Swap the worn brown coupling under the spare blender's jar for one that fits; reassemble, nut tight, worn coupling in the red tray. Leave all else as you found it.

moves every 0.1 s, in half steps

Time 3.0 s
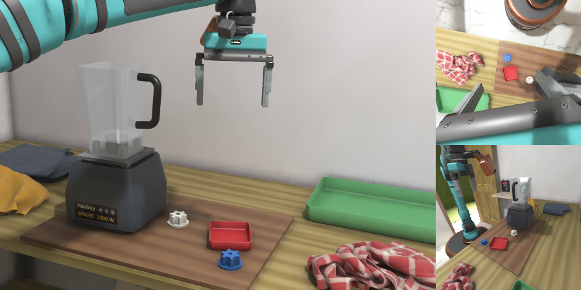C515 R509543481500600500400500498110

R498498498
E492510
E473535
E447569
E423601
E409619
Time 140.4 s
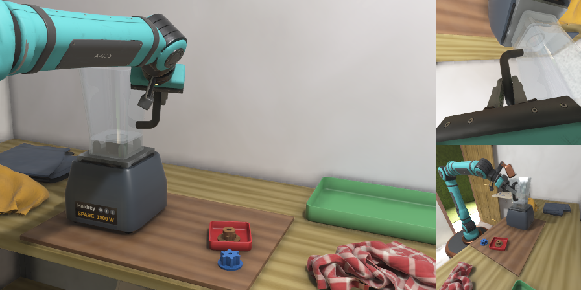C515 R467552536488563577401493491018

hold
R498500498502500502500
hold
hold
hold
R498494498502500504500
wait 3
R498494496
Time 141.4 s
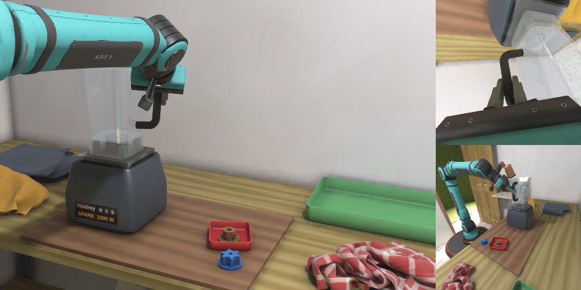C515 R467553535488562577401492491018

hold
hold
hold
R498496498500500500522
hold
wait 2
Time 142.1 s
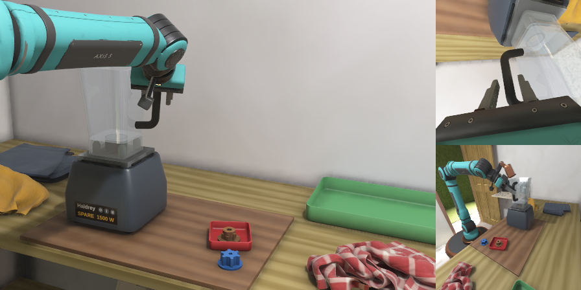C515 R467552535488563577401492491040

hold
R499494490500500498500
R500486480
R504470458
R507452440500500498500
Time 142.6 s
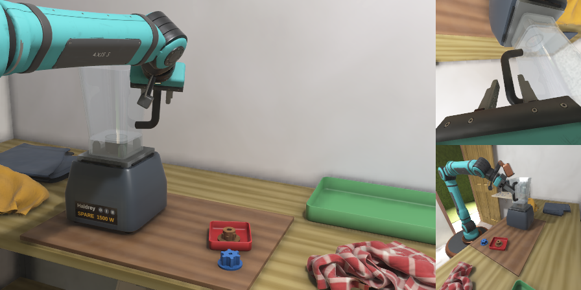C515 R467550532489563577401493491040

R511436421
R512426409
R510428411
R510434419
R508448438
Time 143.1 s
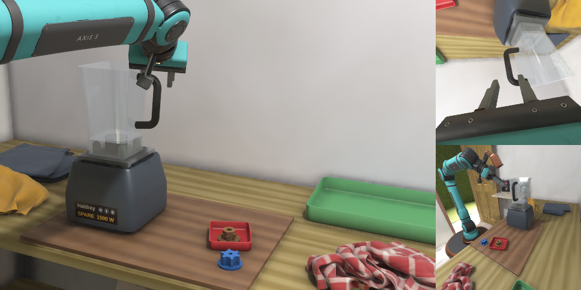C515 R470538517489563577401494491040

R506462456
R502478474
hold
hold
hold
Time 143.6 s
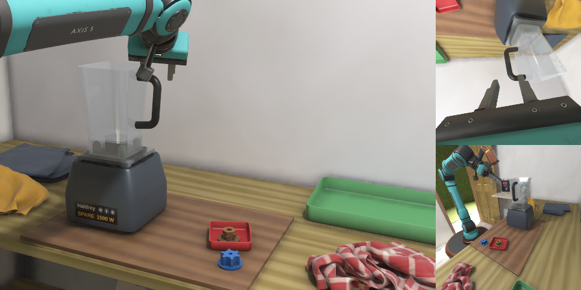C515 R470534513489563577401494491040

hold
hold
hold
R500498496
hold
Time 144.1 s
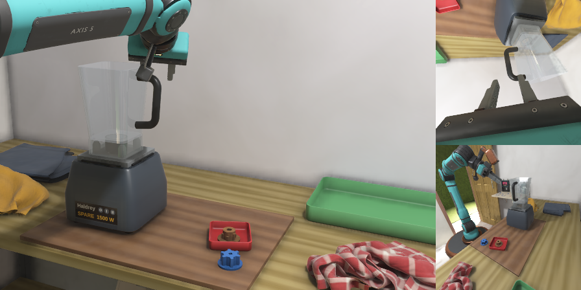C515 R470534513489563577401494491040

hold
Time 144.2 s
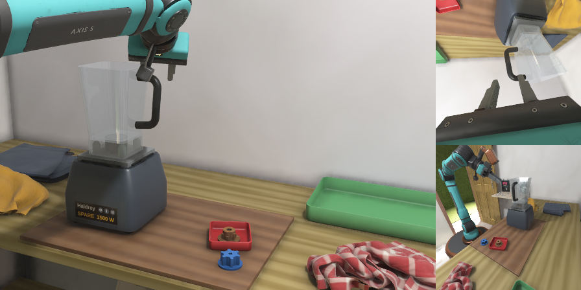C515 R470534512489563577401494491040

R500498498
done
